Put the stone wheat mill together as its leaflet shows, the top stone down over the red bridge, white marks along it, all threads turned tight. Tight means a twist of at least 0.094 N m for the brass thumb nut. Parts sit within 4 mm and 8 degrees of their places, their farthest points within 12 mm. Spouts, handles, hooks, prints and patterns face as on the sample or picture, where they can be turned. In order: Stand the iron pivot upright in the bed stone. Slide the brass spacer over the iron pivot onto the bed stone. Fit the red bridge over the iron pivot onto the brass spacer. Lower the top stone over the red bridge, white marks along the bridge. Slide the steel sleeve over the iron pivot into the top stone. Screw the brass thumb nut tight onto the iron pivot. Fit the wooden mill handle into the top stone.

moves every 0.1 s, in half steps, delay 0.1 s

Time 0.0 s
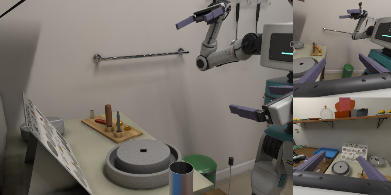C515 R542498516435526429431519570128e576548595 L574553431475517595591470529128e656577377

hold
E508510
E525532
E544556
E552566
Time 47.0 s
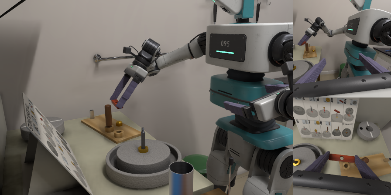C515 R466575496443580480466500594096e502551583 L573553437485518597593470520128e648568398

R547498409500520498500e473446389
R549498410500520498500e483438386
R549500410498520500500e495436386
R549502408498520500500e508438384
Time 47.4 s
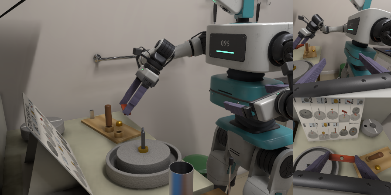C515 R478574474440580490483500599096e496536551 L573553437485517597593470520128e648568398

R549504410498518498500e521440387
R547508413498518498500e533438389
R544512419498516500500e541446399
R534512437498512500500e540462421 Le500498500
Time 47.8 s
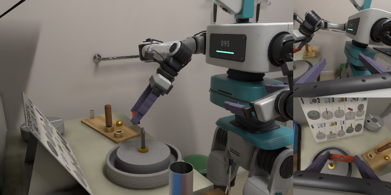C515 R487576457440580498496500600096e500526532 L573553437485517597593470520128e648568398

R525508457498508500500e530484447
R513506478498504498500e515498474
hold
R500500500500500500500
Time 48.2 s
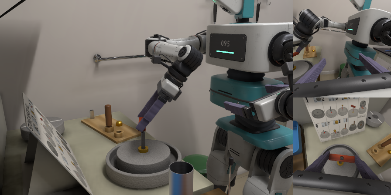C515 R491577449440580501502500600096e507521520 L573553437485517597593470520128e648568398

hold
R500502500
R500512500
R500524500
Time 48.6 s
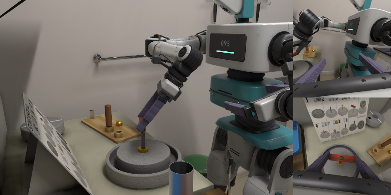C515 R491578449440580501502500600096e507521520 L573553437485517597593470520128e648568398

R500528500
R500530500
R500540500
R500550500
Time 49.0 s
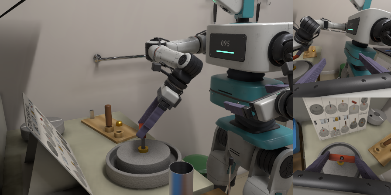C515 R491584449440580501502500600096e507524519 L573553437485517597593470520128e648568398

R500554500
R500552500
R500540500
R500528500500500500516
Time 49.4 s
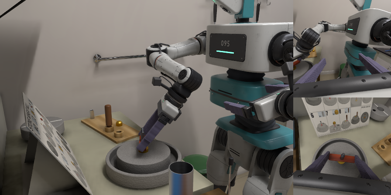C515 R491596449440580501502500600096e508531519 L573553437485517597593470520128e648568398

R500514500
hold
hold
hold
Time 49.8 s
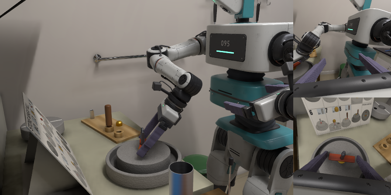C515 R491598449440580501502500600112e509532519 L573553437485517597593470520128e648568398

hold
R504482500
R510462500500498498500
R512446500500488490500
R510440498501478482465
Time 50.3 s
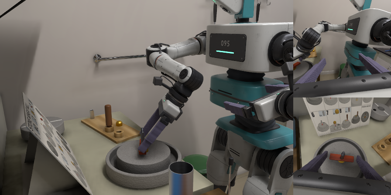C515 R493591449442581499498500600112e507528521 L573553437485517597593470520128e648568398

R506436496501474478500
R502436496503474478500
R502436496503472478500
R500442498505474478500
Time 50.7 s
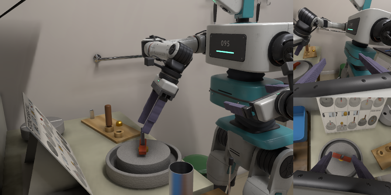C515 R494577448457590490478500598077e503521527 L573553437485517597593470520128e648568398

R498462500505476482500
R498484498504480486500
R500496498502490492500
R500500500502498496500
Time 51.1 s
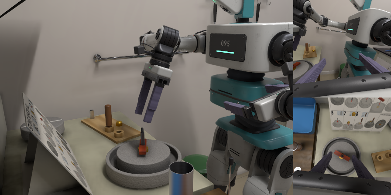C515 R493572448469594488465500594077e502518530 L573553437485517597593470520128e648568398

hold
hold
B501500501
B509500511
B523501528
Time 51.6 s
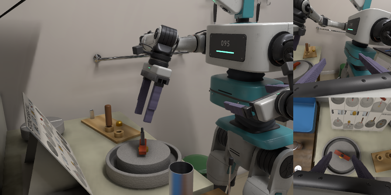C515 R493572448470595488465500594077e501518529 L573553437485517597593470520128e648568398

B537501545
R496504494 B546502554
L500500498 B548502556
R502500500 B542502549
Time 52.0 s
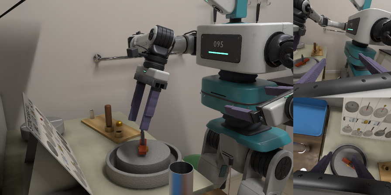C515 R489572425472595484452500588077e483518503 L569553426471518594590470533128e649568397

B529501535
B512501516
R501496504 L501498504
R501496504
